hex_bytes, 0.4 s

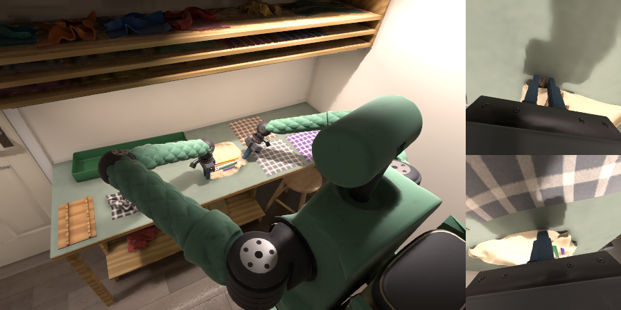R 115 1028 1104, -48 85 -24, 44 0 -90, 0. L -99 1031 946, 0 100 0, -49 0 87, 18. Base. Camera 1045, 3 68 74, 100 -4 0

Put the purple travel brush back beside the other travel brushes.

800800800800800800FF67FC7FD8077E8809800EB4800800800
